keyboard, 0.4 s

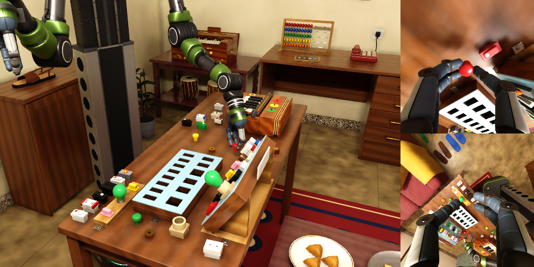R -458 241 843, 0 100 1, -54 -1 84, 24, tips 0 -21 145, 12 20 147, -12 20 147. L 136 639 1168, 0 100 0, 37 0 -93, 17, tips 0 17 145, 12 -16 146, -12 -17 146. Base. Camera 1511, 0 45 89, 100 0 0

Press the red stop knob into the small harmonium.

L> d38 r44 w64 e5 x15
